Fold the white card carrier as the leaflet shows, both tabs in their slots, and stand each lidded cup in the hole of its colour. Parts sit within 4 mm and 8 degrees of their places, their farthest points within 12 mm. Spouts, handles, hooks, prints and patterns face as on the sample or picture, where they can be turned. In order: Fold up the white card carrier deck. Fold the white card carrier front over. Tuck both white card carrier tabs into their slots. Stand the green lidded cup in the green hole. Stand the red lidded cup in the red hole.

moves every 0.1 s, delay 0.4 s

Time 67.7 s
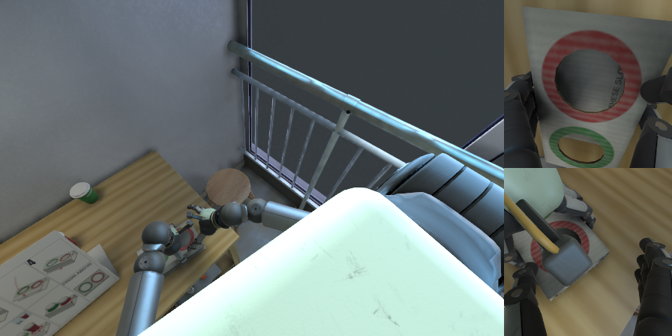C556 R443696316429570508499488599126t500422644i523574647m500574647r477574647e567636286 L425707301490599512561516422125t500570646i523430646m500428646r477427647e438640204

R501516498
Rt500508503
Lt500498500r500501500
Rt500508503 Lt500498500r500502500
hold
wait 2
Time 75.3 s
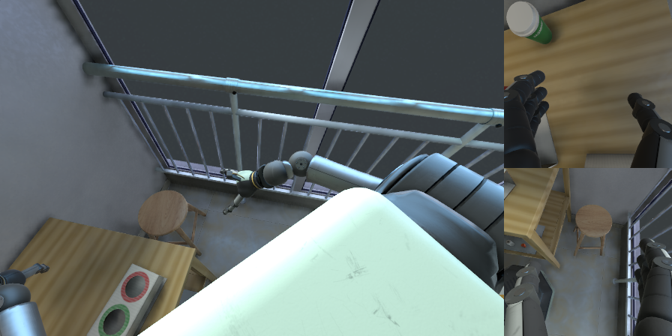C556 R477671340430571513499481598126t500425645i523574647m500574647r477574647e596617299 L326673258457590504539515591110t500564645i523437647m500437647r477437647e419636202

L454500479505476501500
L461501482504480501500
L471500487504485501500
L482499492503490501500
L492498495
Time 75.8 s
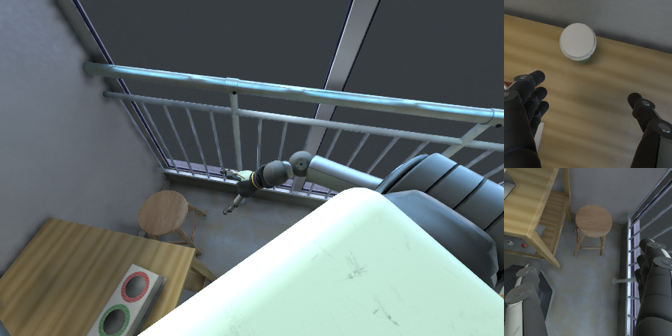C556 R477672340430571513499481598126t500425645i523574647m500574647r477574647e596617299 L300674247458591494494504600110t500564645i523437647m500437647r477437647e404628213

L499498498500499500500
hold
hold
hold
hold
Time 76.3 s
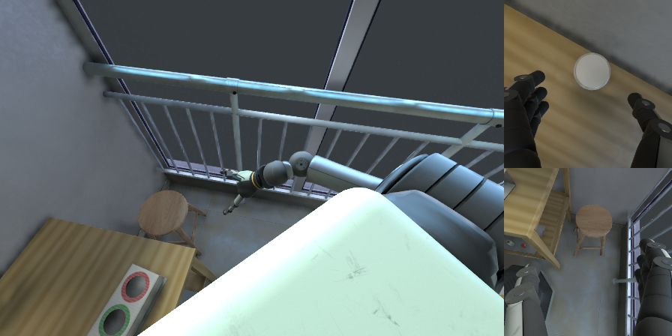C556 R477672340430571513499481598126t500425645i523574647m500574647r477574647e596617299 L291675243459591491477500597110t500564645i523437647m500437647r477437647e398623218

hold
L501499500
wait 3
L498503499500503500500
L495508499500506500500
L491515498500509500500
L487520497500511501500
L487522498500510501500
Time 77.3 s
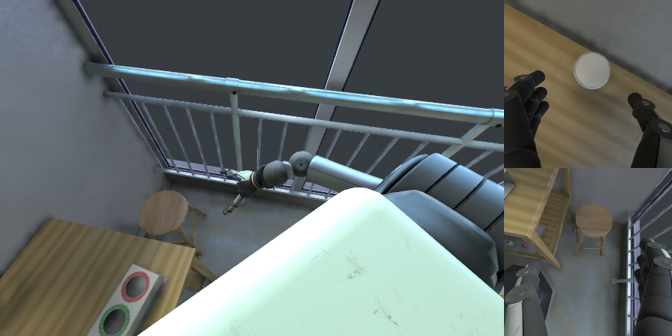C556 R477672340430571513499481598126t500425645i523574647m500574647r477574647e596617299 L291675243459591491479500598110t500564645i523437647m500437647r477437647e397623219

L488522498500507500500t500497500i500501500m500501500r500501500
L489520498t500494500i500505500m500505500r500505500
L491520499t500491500i500508500m500508500r500508500
L493518499t500491500i500510500m500510500r500510500
L494513499t500499501i500501500m500501500r500501500
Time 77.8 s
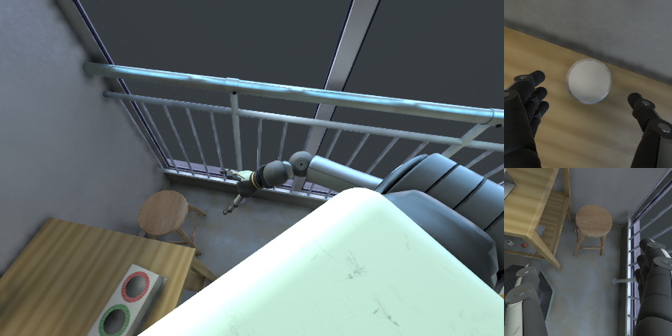C556 R477672340430571513499481598126t500425645i523574647m500574647r477574647e596617299 L284686243458591498496500600109t500564645i523437647m500437647r477437647e394620221

L497507499t500492502i500504501m500503501r500504501
Lt500503500i500502500m500502500r500502500
Lt500500499i500504500m500504500r500504500
Lt500499499
Lt500494500i500502500r500502500
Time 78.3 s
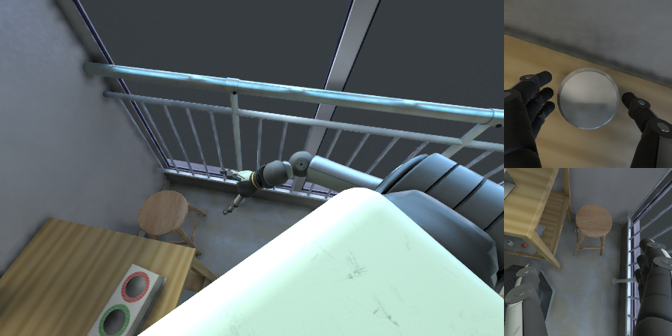C556 R477672340430571513499481598126t500425645i523574647m500574647r477574647e596617299 L280695243458591498496500600094t500556646i523445647m500445647r477445647e387612223

Lt500485500i500507500m500506500r500507500
Lt500499500i500502500m500502500r500502500
Lt500499500i500504500m500504500r500504500
Lt500501500i500504500m500504500r500504500
hold
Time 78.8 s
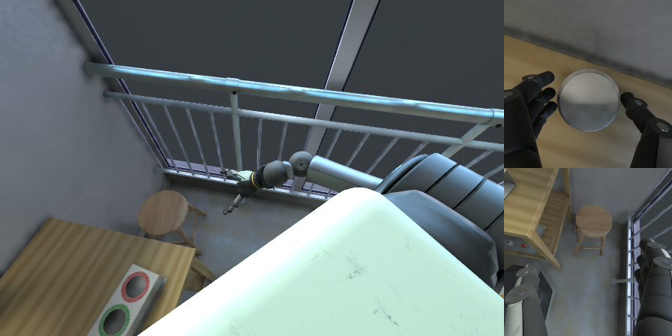C556 R477672340430571513499481598126t500425645i523574647m500574647r477574647e596617299 L280695243458591498496500600083t500550646i523450647m500449647r477451647e387613223

Lt500497500i500505500m500504500r500504500
Lt500496500i500505500m500504500r500505500
Li500505500m500505500
Lt500497500i500505500m500505500r500505500
Lt500497500i500505500m500505500r500505500
Li500505500m500505500r500505500
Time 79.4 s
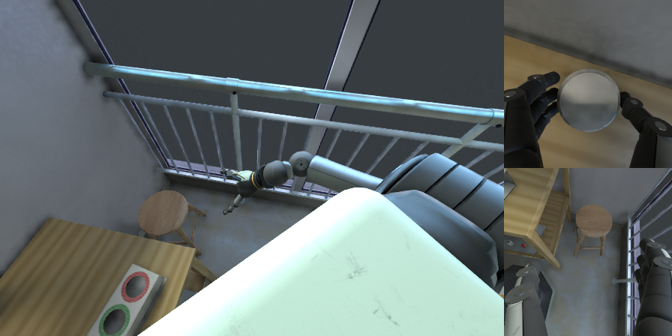C556 R477672340430571513499481598126t500425645i523574647m500574647r477574647e596617299 L280695243458591498496500600075t500548646i523457647m500456647r477457647e387613223

Lt500496500i500505500m500505500r500505500
Li500505500m500500499r500505500
Lt500501500i500505500r500505500
Li500501500m500499500r500506500
Lt500501499r500502499
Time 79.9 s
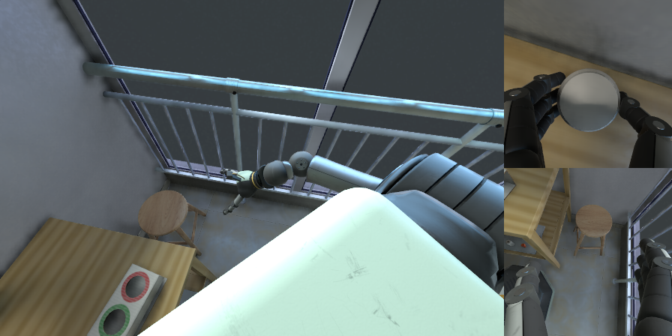C556 R477672340430571513499481598126t500425645i523574647m500574647r477574647e596617299 L280695243458591498496500600065t500545646i523464647m500462647r477464647e387613223

Lt500495499i500502499m500502500
Lt500489499i500505499m500505500r500502499
Lt500487499i500506499m500506499r500504499
Li500506499r500505499
Lt500489499i500508499m500507499r500507499
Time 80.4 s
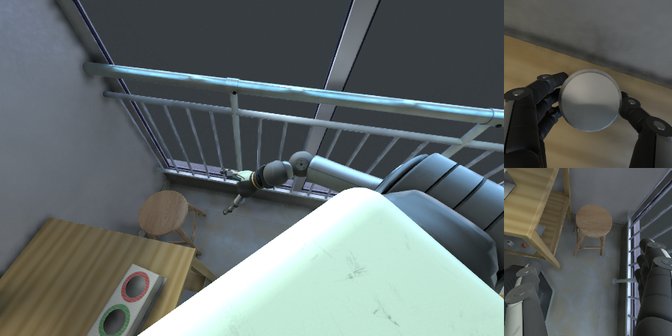C556 R477672340430571513499481598126t500425645i523574647m500574647r477574647e596617299 L280695243458591498496500600066t500545645i523467647m500461647r477468646e387613223

hold
L502498499
hold
hold
L501491500
L501482500
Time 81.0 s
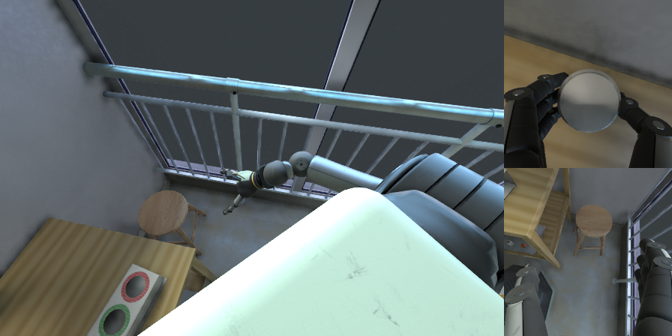C556 R477672340430571513499481598126t500425645i523574647m500574647r477574647e596617299 L280695243458591498496500600061t500542645i523467647m500463646r477469646e387613223

L503469500501502501500
L507459501500505500500
L511452502500508500500e514516490
L515450504500510500500
L523457506500512500500
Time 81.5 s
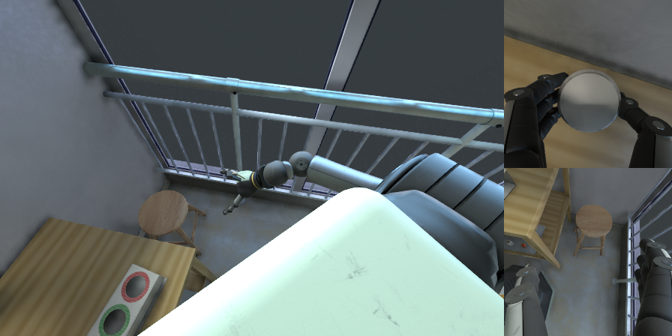C556 R477672340430571513499481598126t500425645i523574647m500574647r477574647e597617299 L281689243458591499497500600061t500542645i523467647m500463646r477469646e391616222

L531467510500512500500
L540481513500512500500
L547490516500512500500
L552496517500511500500
L552498517500511500500
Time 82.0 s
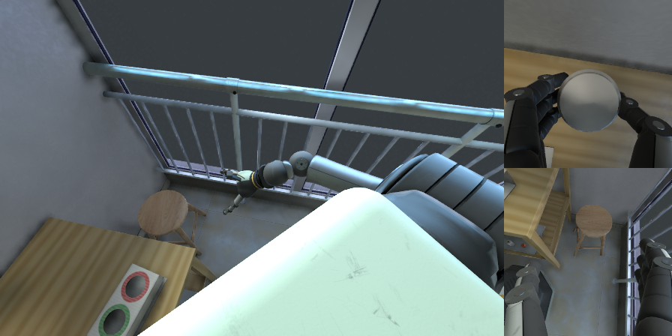C556 R477671340430571513499481598126t500425645i523574647m500574647r477574647e596617299 L290666246458591507515500599061t500542645i523467647m500463646r477469646e401625217

L553499518500512499500
L553499518500512499500
L552499517501511500500
L552500517501511500500
L553499517500512499500
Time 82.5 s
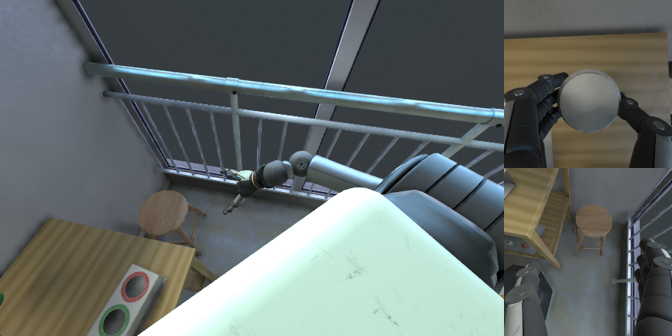C556 R477671340430571513499481598126t500425645i523574647m500574647r477574647e596617299 L317664255460591515536500593061t500542645i523467647m500463646r477469646e420635213

L553499517500512499500
L553499517500512500500
L551499516500511500500
L551499516500511499500e527500486
L552499517501512499500e525499486
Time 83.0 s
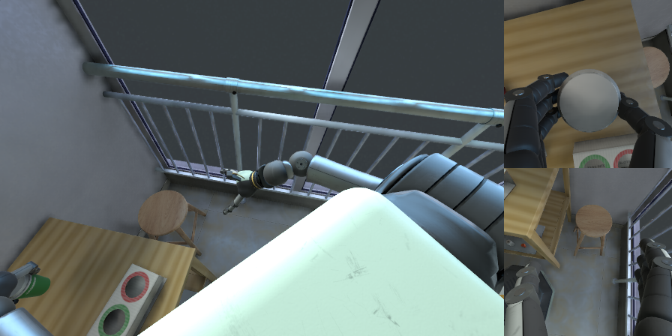C556 R477671340430571513499481598126t500425645i523574647m500574647r477574647e596617299 L345664265465591524556500583061t500542645i523467647m500463646r477469646e439640207

L551499516501511500500e518499482
L552499517500511500500e512499479
L552499516500512499500e506498478
L551499516501512499500e499497479
L552499517501512499500e493498480
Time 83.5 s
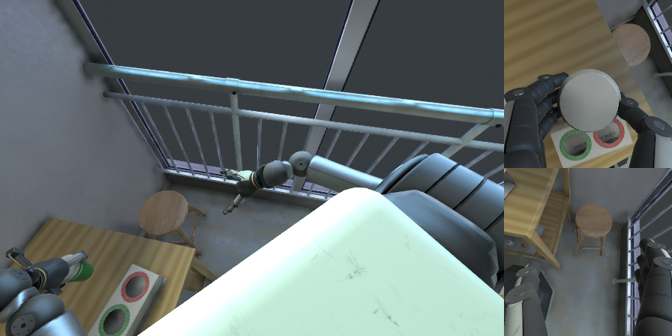C556 R477672340430571513499482598126t500425645i523574647m500574647r477574647e596617299 L373664274470590530572500570061t500542645i523467647m500463646r477469646e451640196

L550498517500511500500e487498484
L547498515500511500500e484498488
L540499512500509499500
L531499510501507499500
L521498507501505500500
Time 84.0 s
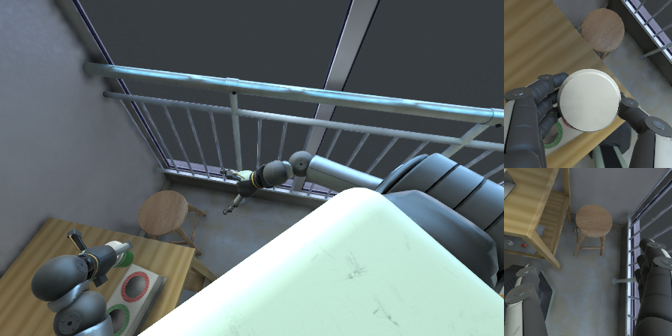C556 R476672340430571513499481598126t500425645i523574647m500574647r477574647e595617299 L401664284477591536585500553061t500542645i523467647m500463646r477469646e447639184

L510498502
hold
L500499499500500499500
hold
hold
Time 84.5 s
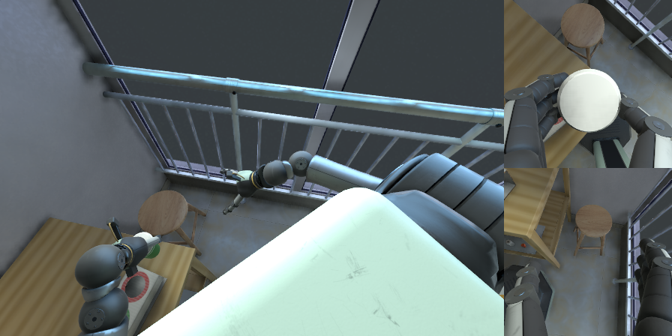C556 R476671340430571513499481598126t500425645i523574647m500574647r477574647e595617299 L416664289481590538590500543061t500542645i523467647m500463646r477469646e439638181

hold
hold
L499499498
hold
hold
hold
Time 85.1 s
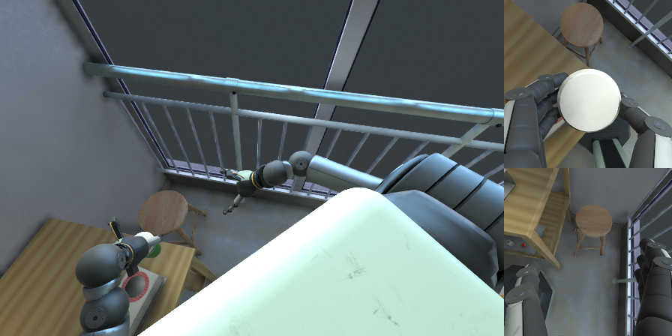C556 R476672340430571513499481598126t500425645i523574647m500574647r477574647e596617299 L416664289482591538590500543061t500542645i523467647m500463646r477469646e440638182

B498502501
B490508504
B479517509
B468526514
B460532518
L499498494 B454537521
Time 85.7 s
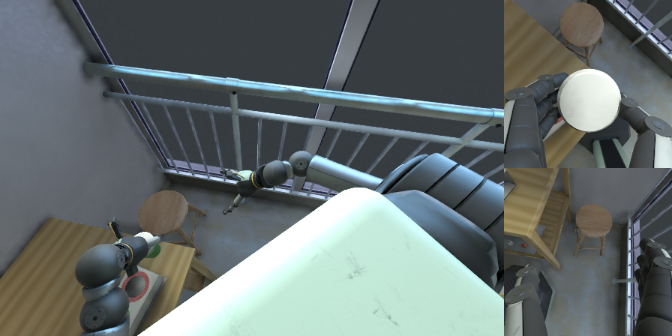C556 R476672340430571513499482598126t500425645i523574647m500574647r477574647e595617297 L415664289482591538590500543061t500542645i523467647m500463646r477469646e440638180

B453538521
B452539521
B456535520
B461530518
B471523513
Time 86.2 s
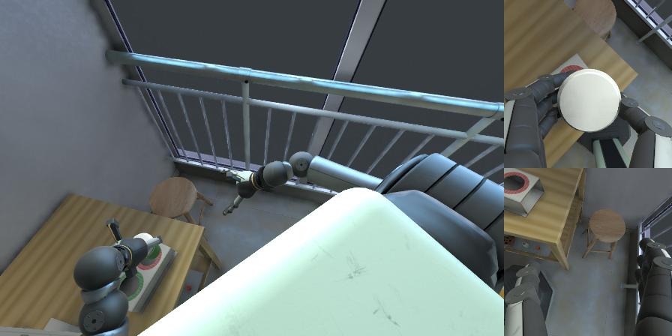C556 R477671340430571513499481598126t500425645i523574647m500574647r477574647e595617296 L416664289482591538590500543061t500542645i523467647m500463646r477469646e441638178

B480516509
B491508504
hold
hold
hold
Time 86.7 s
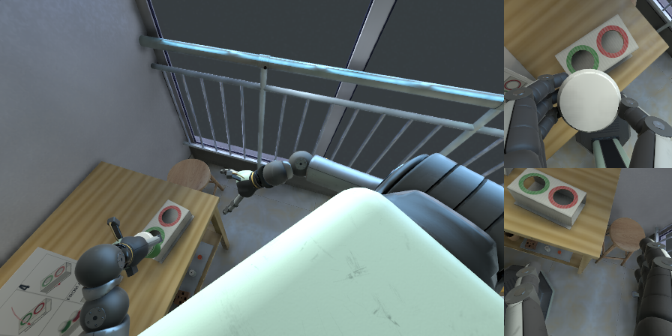C555 R476671341430571513500481598126t500425645i523574647m500574647r477574647e595617300 L415664290482591539590499543061t500542645i523467647m500463646r477469646e441639183

hold
hold
hold
hold
hold
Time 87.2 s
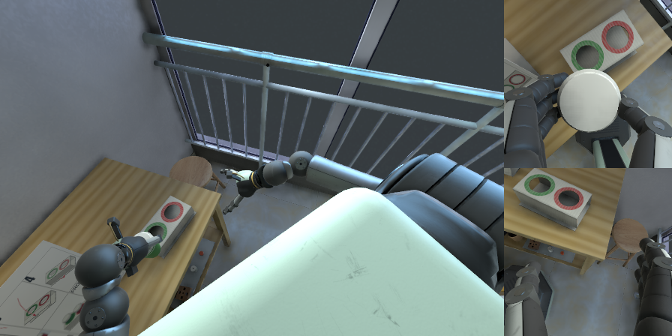C556 R476672340430571513500482598126t500425645i523574647m500574647r477574647e595617298 L415664289482591538590500543061t500542645i523467647m500463646r477469646e441638181

hold
L497501505
L494503511
L489505520
L485508528
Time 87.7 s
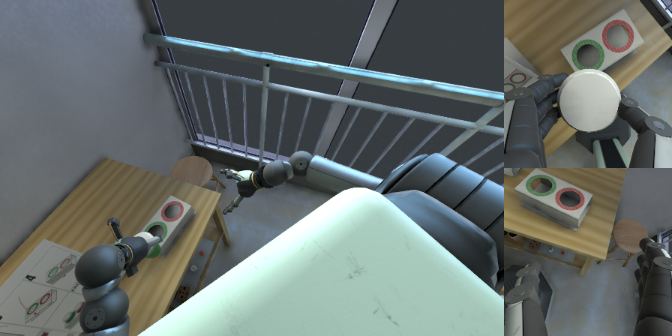C556 R476672340430571513499481598126t500425645i523574647m500574647r477574647e596617299 L415664289482591538590500543061t500542645i523467647m500463646r477469646e441638182

L482511534
L483512533
L487514524
L492518514
L496523505
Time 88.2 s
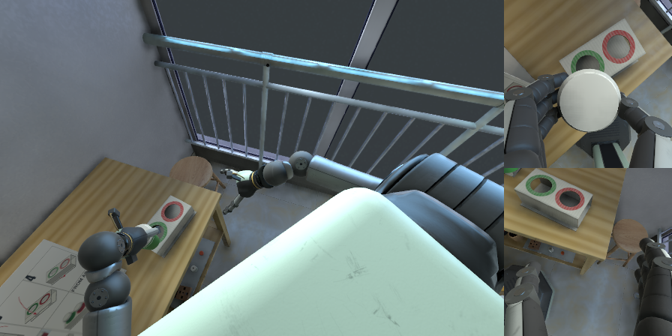C556 R476671340430571513500481598126t500425645i523574647m500574647r477574647e595617299 L410668300482591538590500543061t500542645i523467647m500463646r477469646e442640196

L499525501501500501500
L500525499
L500523498
L500521498
L500518499
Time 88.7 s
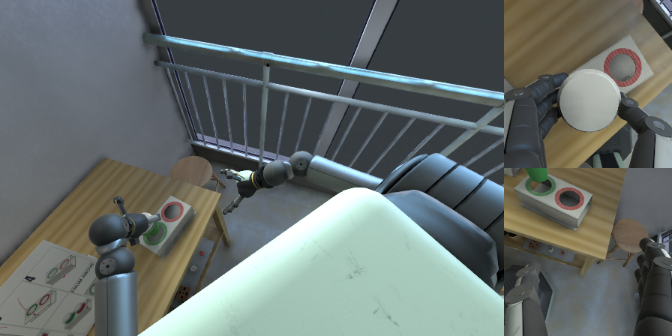C556 R477671340430571513499481598126t500425645i523574647m500574647r477574647e596617299 L405679310482591538590500543061t500542645i523467647m500463646r477469646e443641202

L500514499e499500500
L500511498e498500500
L500508498e499500500
L500507498t500492500i500506499m500506499r500505500
L500503499t500497500i500502500m500502500r500502500
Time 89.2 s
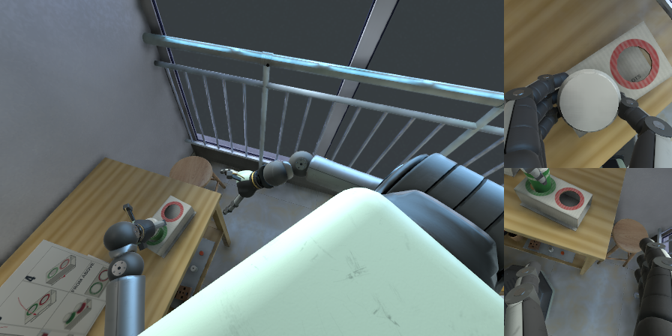C556 R477672340430571513499481598126t500425645i523574647m500574647r477574647e596617299 L405691310482591538590500543061t500542645i523467647m500463646r477469646e444641202

Lt500501500i500499500m500499500r500499500
hold
Li500499500m500499500r500499500
Lt500501500i500499500m500499500r500498501
Lt500503500i500497500m500497500r500496501
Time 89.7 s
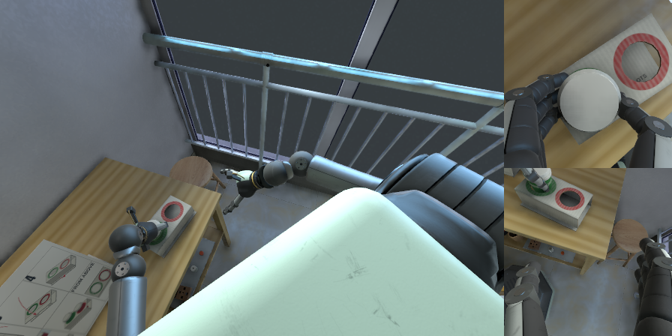C556 R476671340430571513499481598126t500425645i523574647m500574647r477574647e595617299 L405694310481590538590500543063t500543645i523467647m500463647r477469646e443641202

Lt500507500i500491500m500493500r500489501
Lt500511500i500484499m500490500r500479501
Lt500512500i500485500m500489500r500474500
Lt500507500r500475499
Lt500502500i500496500m500496500r500481498
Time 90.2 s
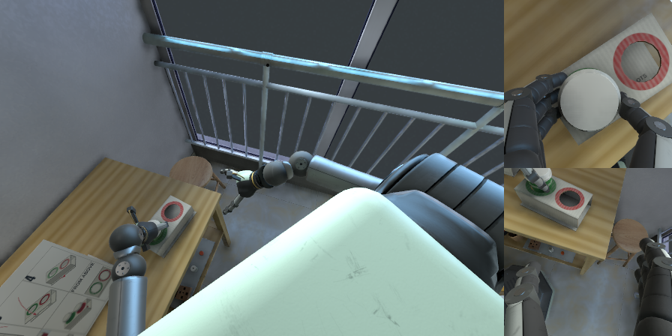C556 R476671340430571513499481598126t500425645i523574647m500574647r477574647e595617299 L405694310481590538590501543068t500546645i523464647m500460647r477468646e443641202

Lt500499500
Lt500498500r500495499
Lr500501500
Lr500509501
Lr500511502
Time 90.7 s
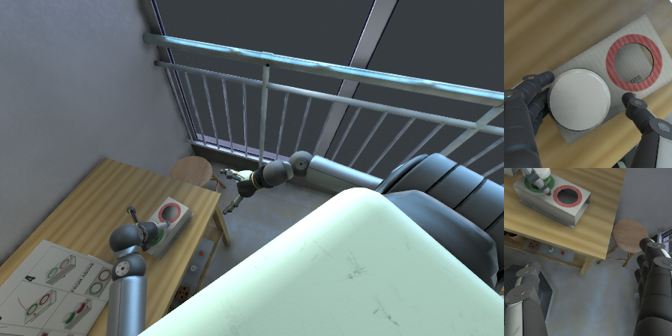C556 R476672340430571513499481598126t500425645i523574647m500574647r477574647e595617299 L405694310481590538590500543090t500556645i523448647m500448647r477438646e443641201

Lr500511502
Lr500509501
Lr500508501
Lr500507500
Lr500505500
